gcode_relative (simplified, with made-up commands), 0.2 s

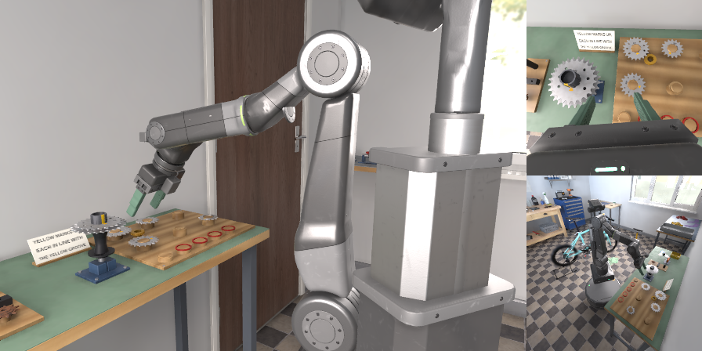R 450 286 136, 40 40 -83, 69 -72 -1, 70. Base. Camera -481 353 381, 91 -37 -19, -37 -93 0

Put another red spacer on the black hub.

G91 G1 X7.8 Y-34.2 Z-23.1 A-1.0 B0.8 C-7.4 S53.3
